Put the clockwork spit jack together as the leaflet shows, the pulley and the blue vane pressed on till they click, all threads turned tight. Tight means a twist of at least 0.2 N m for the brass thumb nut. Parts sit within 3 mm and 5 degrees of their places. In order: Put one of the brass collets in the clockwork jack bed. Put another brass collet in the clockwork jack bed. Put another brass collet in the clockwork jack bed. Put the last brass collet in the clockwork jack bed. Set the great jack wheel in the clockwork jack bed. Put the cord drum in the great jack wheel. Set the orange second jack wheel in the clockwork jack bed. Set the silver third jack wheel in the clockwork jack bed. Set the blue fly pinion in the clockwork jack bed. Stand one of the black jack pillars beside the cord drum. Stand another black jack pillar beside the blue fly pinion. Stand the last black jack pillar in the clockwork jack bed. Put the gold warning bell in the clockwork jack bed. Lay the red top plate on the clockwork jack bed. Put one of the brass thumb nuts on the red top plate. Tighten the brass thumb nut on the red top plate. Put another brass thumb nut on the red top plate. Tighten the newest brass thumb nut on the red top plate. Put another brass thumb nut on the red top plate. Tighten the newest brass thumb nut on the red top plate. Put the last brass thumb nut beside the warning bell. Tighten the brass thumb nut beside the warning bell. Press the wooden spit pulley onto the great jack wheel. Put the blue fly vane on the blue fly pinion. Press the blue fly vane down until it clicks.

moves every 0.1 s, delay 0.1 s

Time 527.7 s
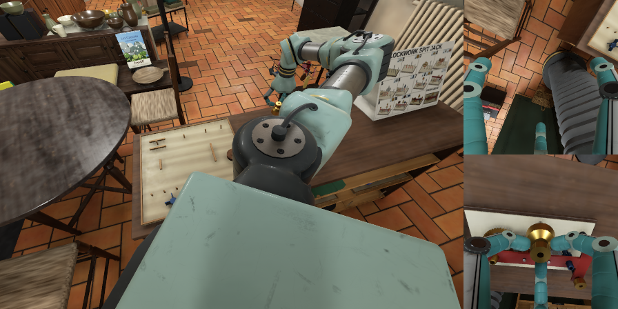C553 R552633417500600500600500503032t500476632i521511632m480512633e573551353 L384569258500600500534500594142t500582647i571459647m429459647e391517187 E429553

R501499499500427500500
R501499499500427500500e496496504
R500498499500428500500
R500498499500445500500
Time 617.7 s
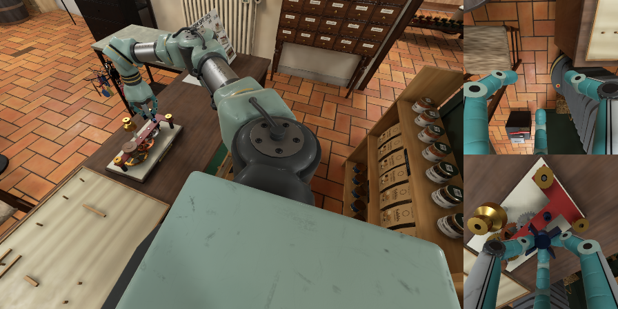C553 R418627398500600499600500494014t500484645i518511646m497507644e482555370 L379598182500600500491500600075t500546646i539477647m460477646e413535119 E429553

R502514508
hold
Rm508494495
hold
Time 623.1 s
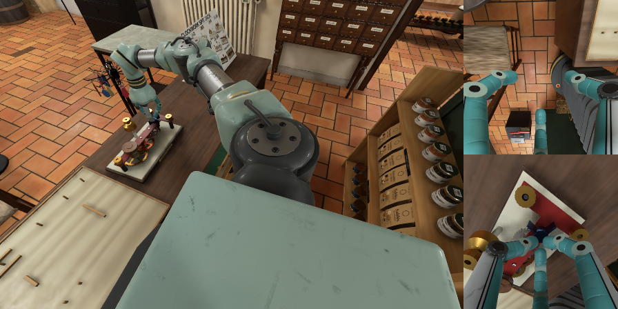C553 R418633402500600500597500474008t500488645i510505644m490506645e479559369 L379598182500600500491500600075t500546646i539477647m460477646e413535119 E429553

Rt500501499i498499499m502499499
R502501499t500503499i495497498m505497498
R502504499t500494503i506504504m494504504
R501508499
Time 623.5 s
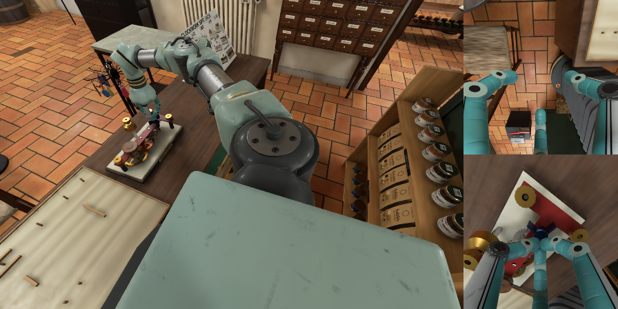C553 R418634402500600500597500474001t500490644i507503643m493503643e479559369 L379598182500600500491500600075t500546646i539477647m460477646e413535119 E429553

R501509499
R501510498t500497502i504502502
R502513498i504502502
R502514498t500496502i505503502
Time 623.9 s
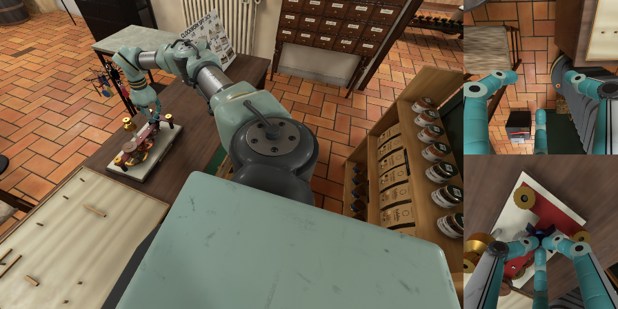C553 R417635403499600500596501474008t500488645i509506645m488507646e478560369 L379598182500600500491500600075t500546646i539477647m460477646e412535120 E429553

Rt500495503i506503503
R502513498t500494503 L500499502500500500500
Rt500493504i507502504
Rt500492504
Ri508502505
Rt500491505i509503505
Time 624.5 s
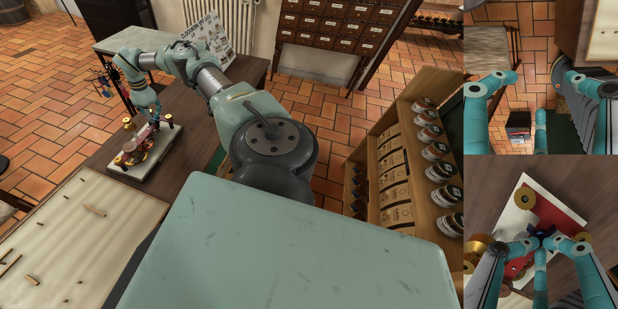C553 R417635403499600501596502473008t500489645i509506645m487507646e477561370 L379598182500600500491500600075t500546646i539477647m460477646e412535121 E429553

Rt500490505
R502509498t500479505i519508505m492505500
R502502498t500476504i521509505
R502499498t500475504i523511505
R503498500t500492500i521511504
Rt500507498i519510504
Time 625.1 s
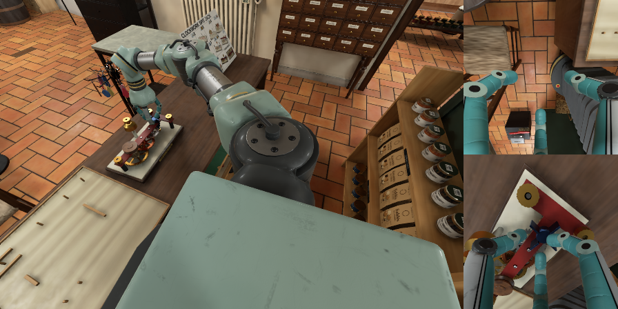C553 R417635402500600500597500474036t500466649i518510646m480511646e478560369 L379598182500600500491500600075t500546646i539477647m460477646e412535120 E429553

Rt500510498i510505502
R502500499i493497499
R501504499i488495497
R501507498i489495498
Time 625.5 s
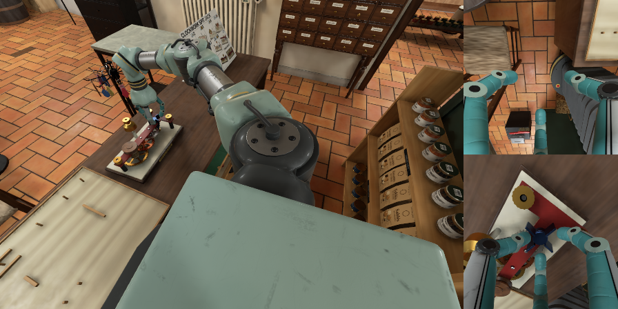C553 R418635402500600500597500474038t500475647i529516649m480512646e479560369 L379597182500600500491500600075t500546646i539477647m460477646e413535119 E429553

R501507498t500501500
R501505499
hold
hold
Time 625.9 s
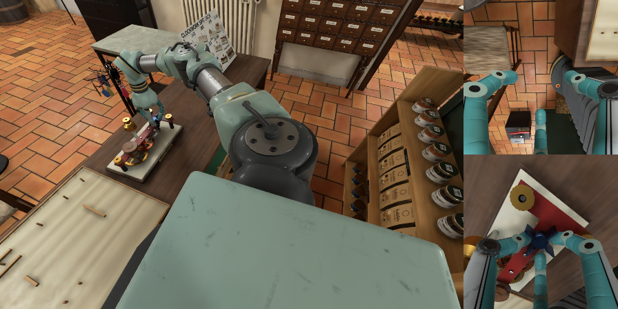C553 R418638402500600500597500474031t500476647i521512647m480512646e478562369 L379598182500600500491500600075t500546646i539477647m460477646e413535119 E429553

hold
Rt500504500i496498500m503498500
Rt500505500i495497500m504498500
Rt500505500i495497500m504498500
Rt500500499i499499499m504498500
